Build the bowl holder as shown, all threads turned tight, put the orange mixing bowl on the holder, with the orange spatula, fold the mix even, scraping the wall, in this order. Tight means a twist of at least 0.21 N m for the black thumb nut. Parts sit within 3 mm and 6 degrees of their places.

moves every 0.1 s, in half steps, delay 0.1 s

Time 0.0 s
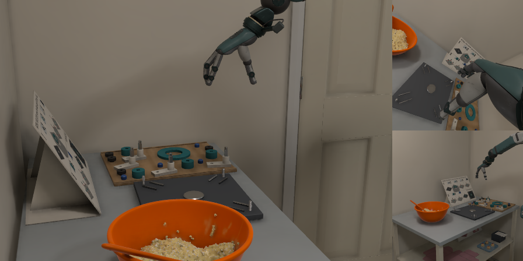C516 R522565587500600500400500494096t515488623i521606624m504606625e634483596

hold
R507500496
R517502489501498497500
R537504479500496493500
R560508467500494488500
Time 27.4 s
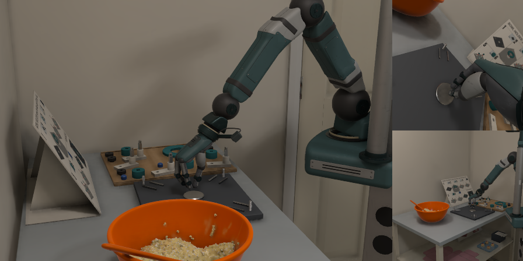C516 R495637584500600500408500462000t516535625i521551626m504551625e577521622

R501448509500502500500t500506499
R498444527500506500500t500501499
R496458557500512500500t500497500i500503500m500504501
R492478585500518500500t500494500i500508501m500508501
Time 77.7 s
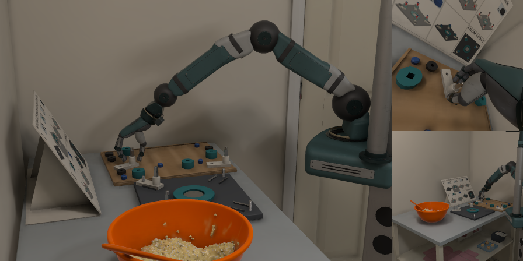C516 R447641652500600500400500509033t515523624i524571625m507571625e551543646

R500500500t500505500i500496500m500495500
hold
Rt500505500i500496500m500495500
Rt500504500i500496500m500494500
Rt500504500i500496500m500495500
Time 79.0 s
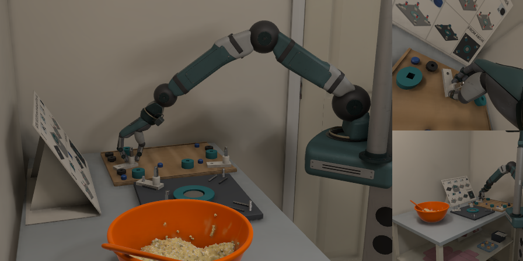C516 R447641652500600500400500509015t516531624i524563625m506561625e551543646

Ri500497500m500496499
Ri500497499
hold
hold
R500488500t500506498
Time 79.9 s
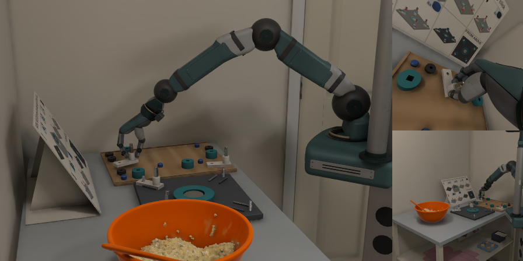C516 R447636652500600500400500509015t515531624i524562625m506560626e553540646

R544458461500494500500
R563476442500490500500t500507498
R577490431500488500500m500495498
R584498424500486500500
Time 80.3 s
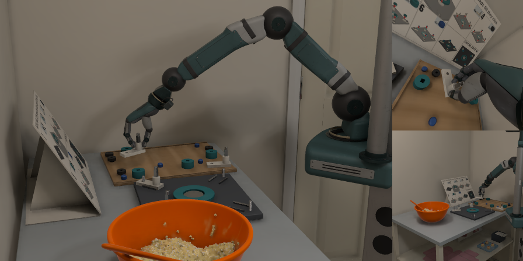C516 R456627644499600500400499505015t515531624i524562625m506561626e562531643

R586500423499486498500
R585500421499486498500
R585500421499484498500
R587500420499482498500
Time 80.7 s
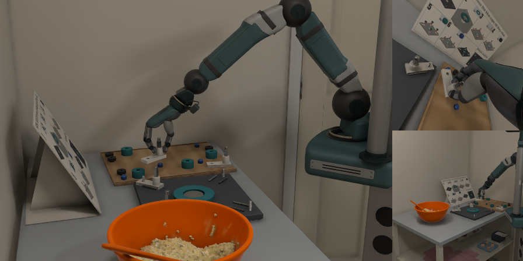C516 R473626629499600500400499495015t515531624i524562625m506560625e573522638

R587500420499482498500
R587500420499482498500
R586500418499480498500
R586502418499478498500
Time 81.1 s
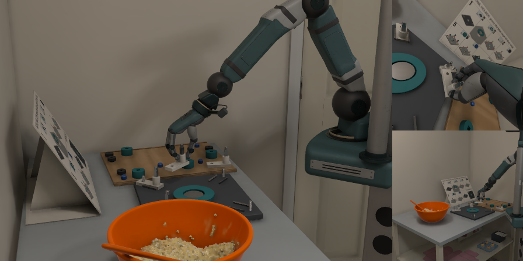C516 R494627611499600500402499481015t515531624i524562625m506560625e587515633

R586502418499478498500
R587500417499476498500
R587498417499474498500
R587500417499474498500
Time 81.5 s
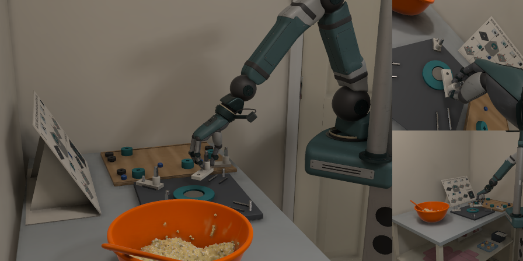C516 R509627598499600500406499467015t515531624i524562625m506560625e595512631

R586500415499474498500
R588500414499472498500
R586502418499472498500
R565514438499478498500
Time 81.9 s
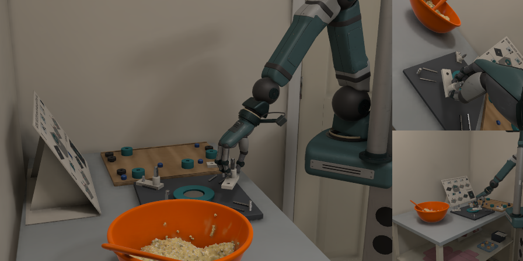C516 R529627580499600500415500447015t515531624i524562625m506560625e604510630

R541526460499486498500
R521522477
hold
hold
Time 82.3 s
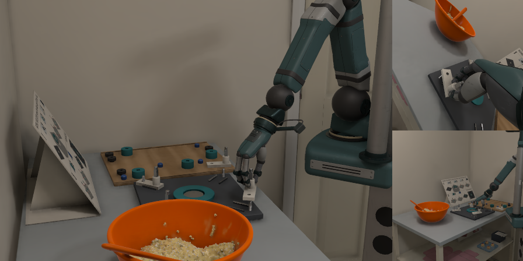C516 R536631574500600500420500440015t515531624i524562625m506560625e603510627

hold
hold
hold
hold
R502506499
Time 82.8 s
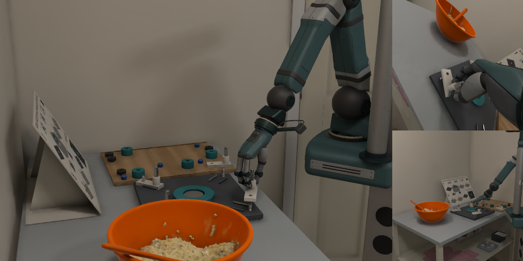C516 R536630573500600500420500440015t515531624i524562625m506560625e603510627

R502512499t500506499
R502518499t500505499i499498500m500496499
R500518500i500499500
R498518501t500505499m500497499
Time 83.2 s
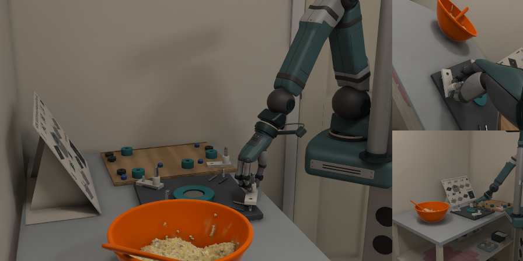C516 R536634573500600500420500440016t515531624i524563625m507561626e600511625

R496516500
R486510500500502500500t500504499
R477504500500504500500
R470500497
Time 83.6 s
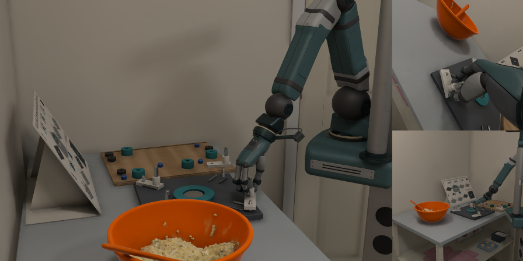C516 R534636573500600500419500441016t514530624i524562625m507561626e598512624

R470498493500504500500
R470498490
R473500486t503505499m500499499
R476500484
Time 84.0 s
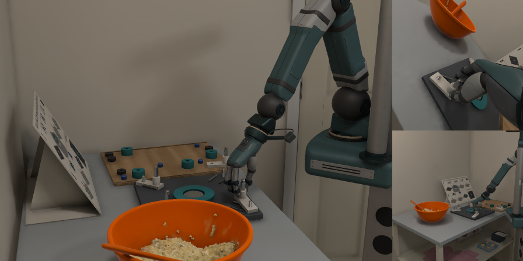C516 R528636571500600500418500443015t513531624i524563625m507558625e595514622

R479500482
R485500483498498501500
R490500487i499498499
R495500492t504504499
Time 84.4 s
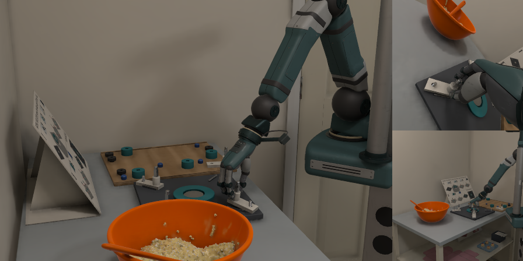C516 R524636567500600500418500442014t513532624i524563625m507559624e591515620

R500500496500500500500t504503499m500499500
hold
hold
hold
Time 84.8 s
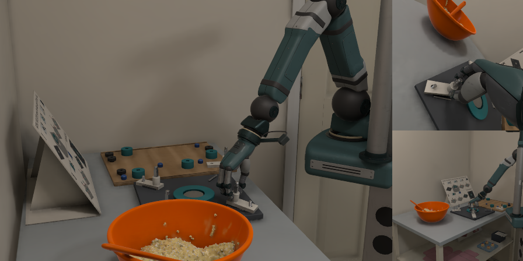C516 R524636567500600500418500442015t515532624i524564625m507559625e591515619

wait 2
R499500506
R496500509500502500500
R497504507
R498510504
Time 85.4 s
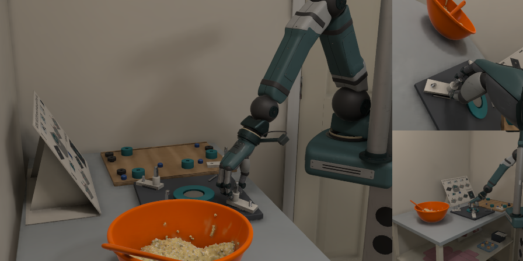C516 R524636568500600500418500442015t516531624i524564625m507558625e591515620

R499512503
R500510504
R503506505
R503504505t500503500
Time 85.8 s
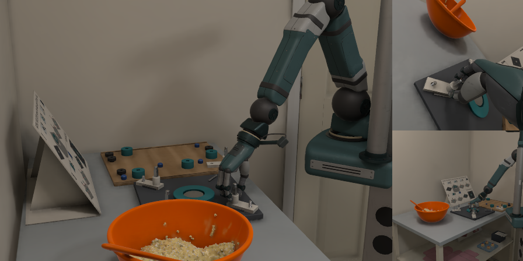C516 R524638568500600500418500443015t516531624i524564625m507558625e590516619

R501504502
R497504499
R496504498
Rt500502499i500498500
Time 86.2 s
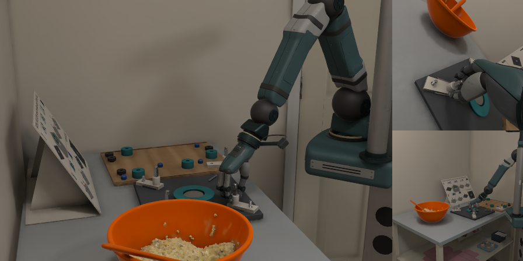C516 R524639569500600500418500443015t516531624i524564625m507558625e589516619

R500502500t500501500i500499500
Rt500499500i500501500m500501500
Rt500497500i500504500m500504500
Ri500503500
hold
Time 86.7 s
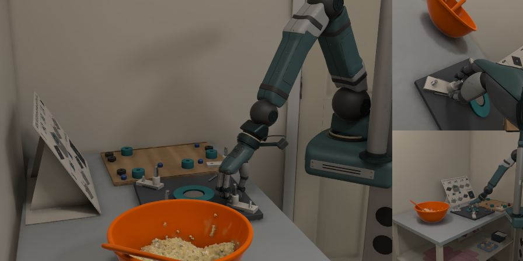C516 R524639568500600500418500443017t515530624i524565625m507559625e589516618

Rt500495500i500504500m500508500
Rt500494500i500504500m500509501
Rm500508501
hold
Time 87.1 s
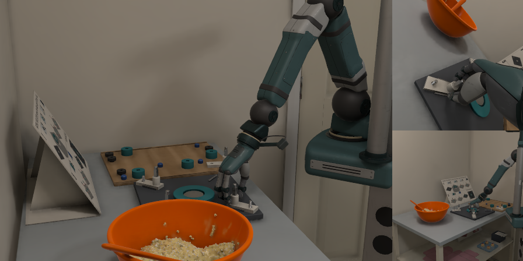C516 R524639568500600500418500443028t515525624i524569625m507567625e589516618

hold
Rm500501500
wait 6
R500488500
R500474500
